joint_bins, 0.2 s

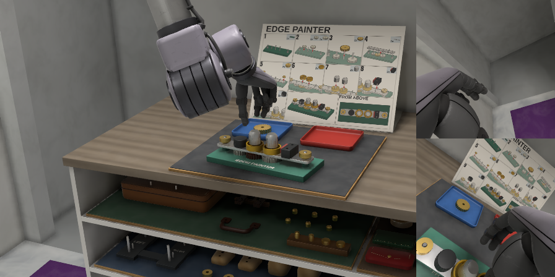R joints -22 20 113 -6 -60 43, 361 -401 132, 0 0 -100, 88 -48 0, 51, tips 15 14 124, 23 80 126, 5 80 125, -11 40 66, -27 38 60. L joints 22 23 85 23 -70 -2, 592 425 230, 0 0 -100, -100 0 0, 96, tips 15 12 123, 26 -105 124, 5 -106 125, -16 -106 122, -40 -102 103. Torso joints 623. Base. Camera -985 -478 599, 92 13 -36, 11 -99 -7

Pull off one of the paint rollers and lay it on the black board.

127 125 120 125 137 128 114 128 132 128 128 124 128 128 124 128 128 128 128 128 128 128 128 128 128 128 128 128 255 128 128 128 128 128 128 128 128 128 128 128 128 128 128 128 128 128 128 128
